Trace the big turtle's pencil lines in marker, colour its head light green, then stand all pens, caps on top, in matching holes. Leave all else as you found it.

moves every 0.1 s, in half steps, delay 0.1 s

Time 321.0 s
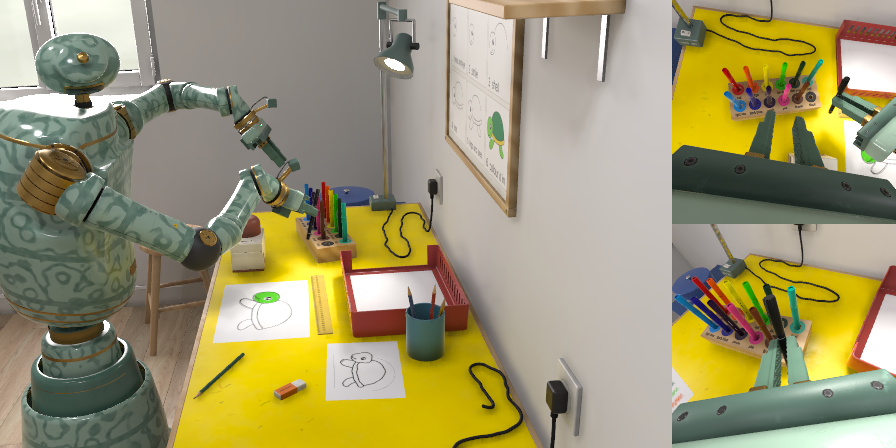C520 R478651697559557557569499428009e421635599 L456624726558581497492502400023e371585778

L498472480499508508500
hold
L500498500
hold
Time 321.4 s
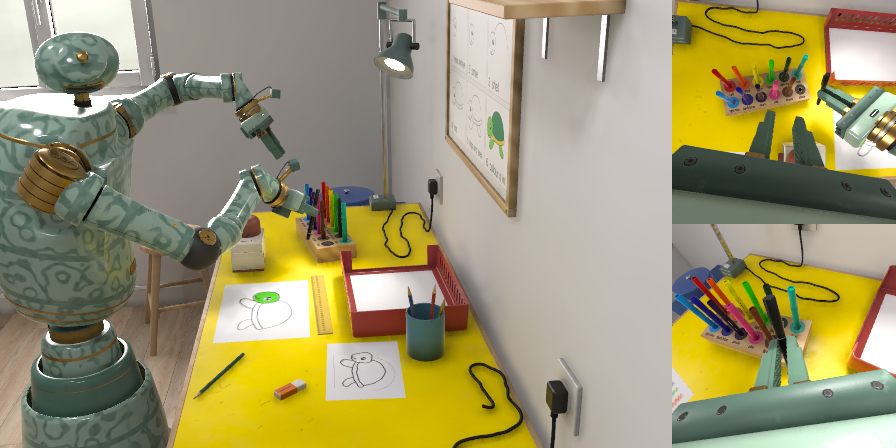C520 R478651697559557557569499428009e421635599 L456620723553585494487501401023e375581776

R500498500
R509504509507500493500
R518510518516500484500
R527514525524502475500
R529516529529500471500
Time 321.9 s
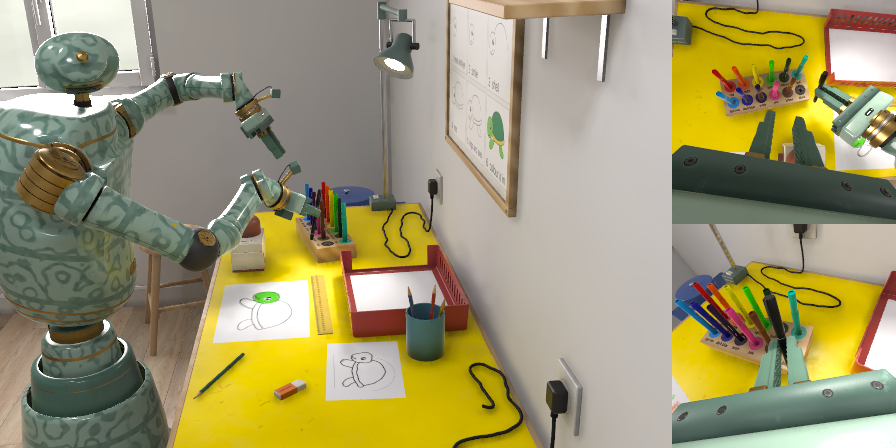C520 R480652699562551560569499428009e420636599 L456620723553585494487501401023e375581776

R523514526525498473500
R516512516518500480500
R507506509
hold
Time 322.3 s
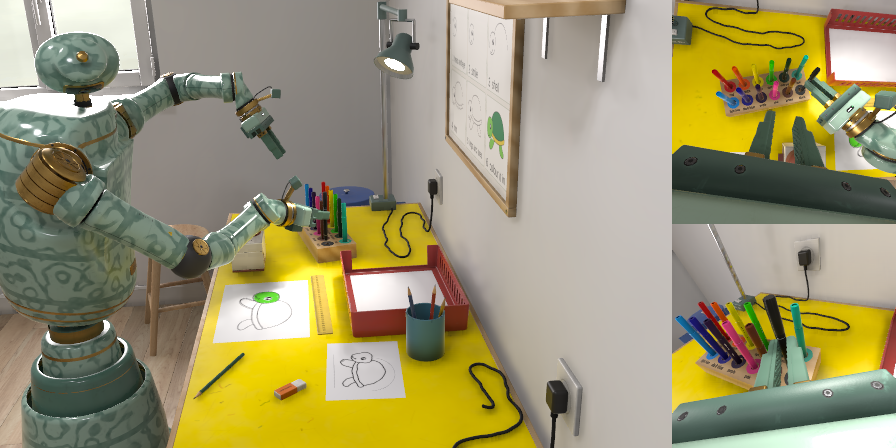C520 R486656704570527566569499428009e414641603 L456620723553585494487501401023e375581776

hold
hold
R498506498
R498514498
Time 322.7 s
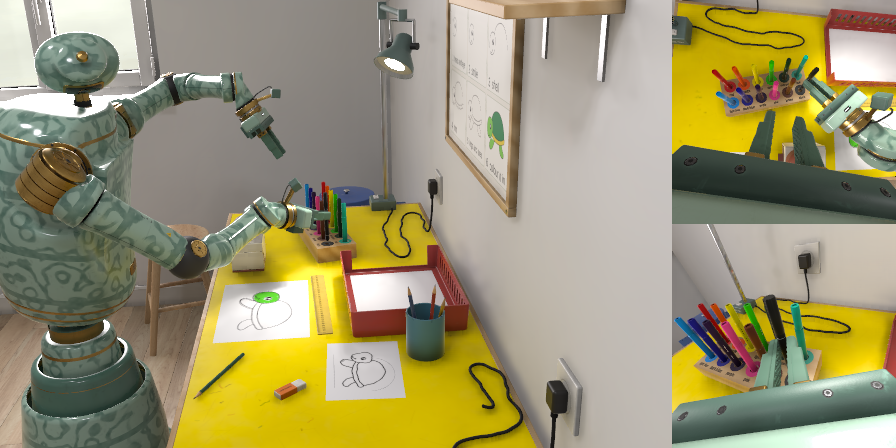C520 R486656704570526566569499428009e413642604 L456620723553585494487501401023e375581776

R498516500
R498514500
R500508500
hold
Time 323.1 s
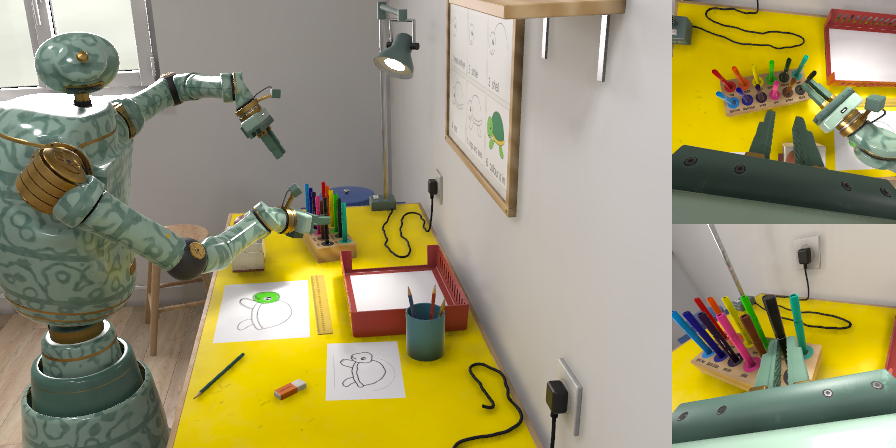C520 R486660704570526566569499428009e412643605 L456620723553585494487501401023e375581776

hold
hold
R498514498e502506498
R498528498
R500536500
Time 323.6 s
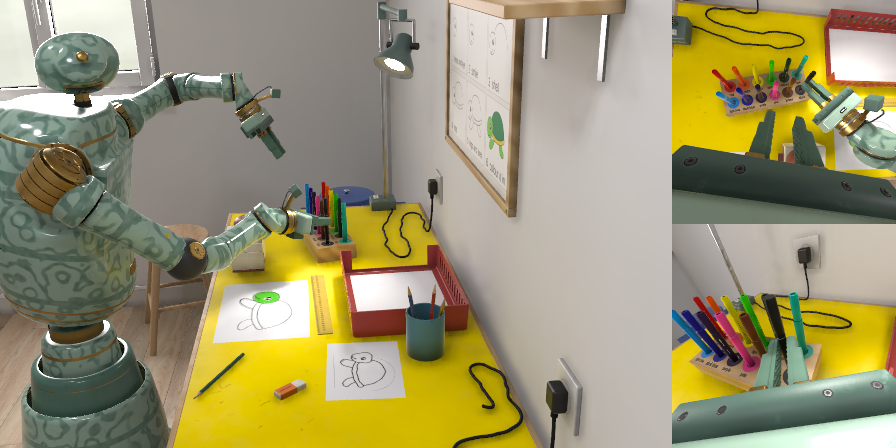C520 R486660704570526566569499428009e412643605 L456620723553584494487501401023e375581776

R502532502
R498516500
hold
hold
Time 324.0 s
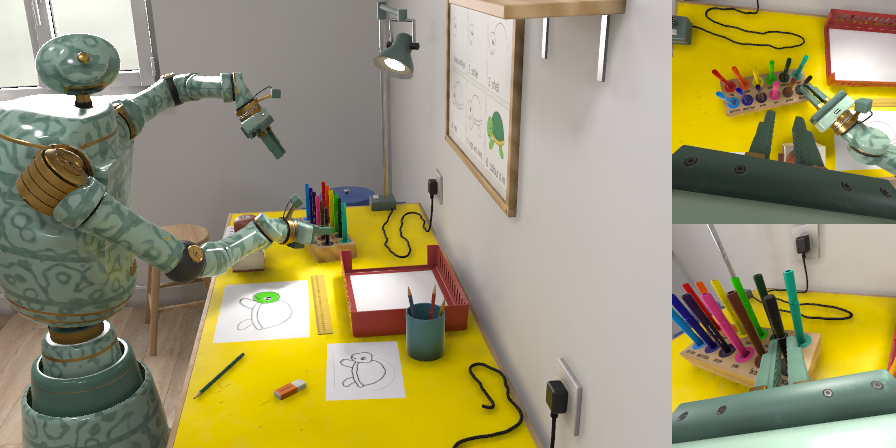C520 R486667704570526566569499428009e410645606 L456620723553584494487501401023e375581776

hold
R498500500500500500514
hold
hold
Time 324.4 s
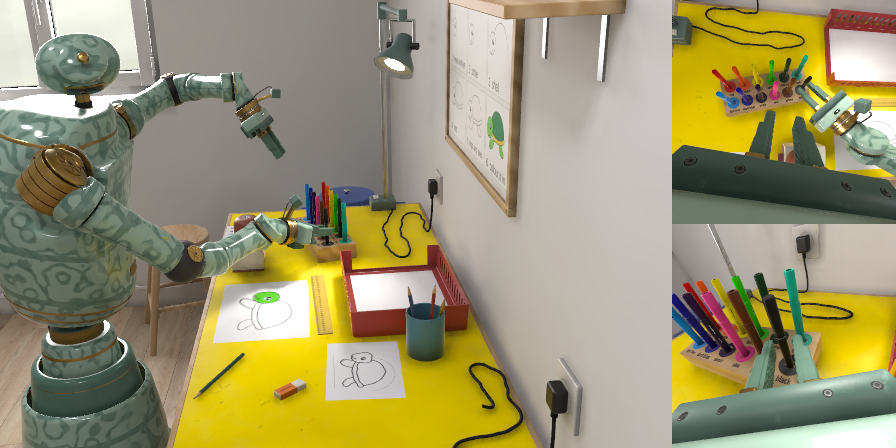C520 R486667705570526566569499428023e410645606 L456620723553585494487501401023e375581776

R500498498
R491490489
R473478473
R453464455
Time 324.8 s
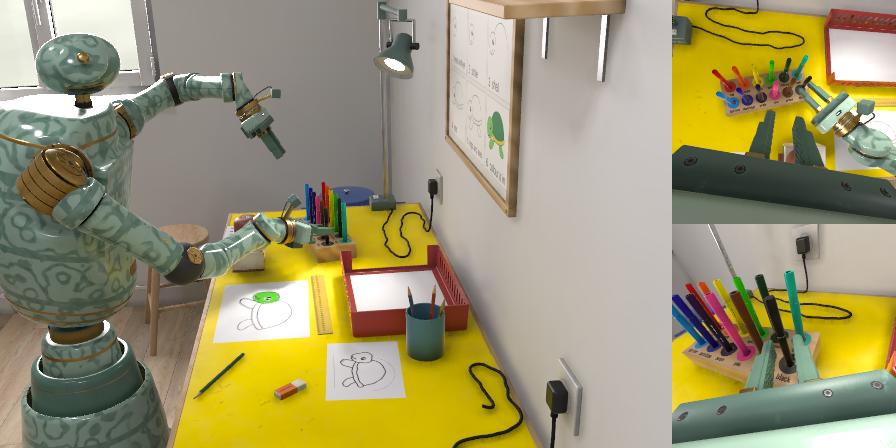C520 R484665703570526566569499428023e410646605 L456620723553585493487500401023e375581776

R435448439
R428436433
R431432435502500498500e488518427
R442442446
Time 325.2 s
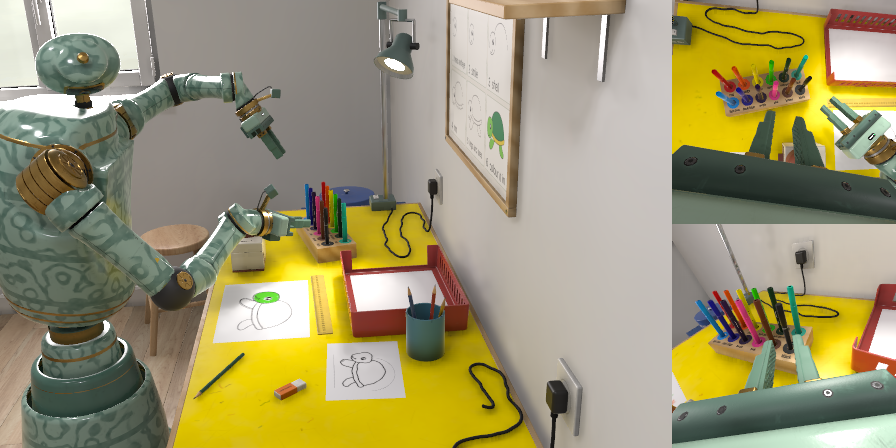C520 R471654690570526566569499428023e407652588 L456619723553584493487500401023e375581776

R458456460
R475472475
R491486489
R498496498
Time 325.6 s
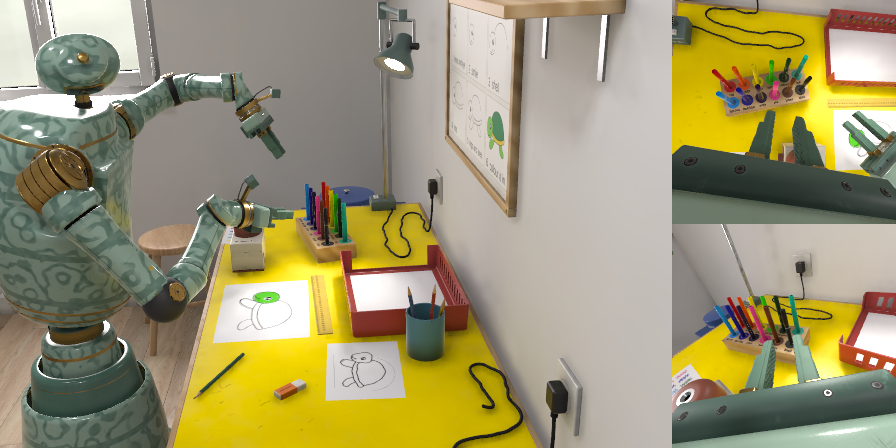C520 R462646682570526567569499428023e406654579 L456619723553584493487500401023e375581776

hold
hold
hold
hold
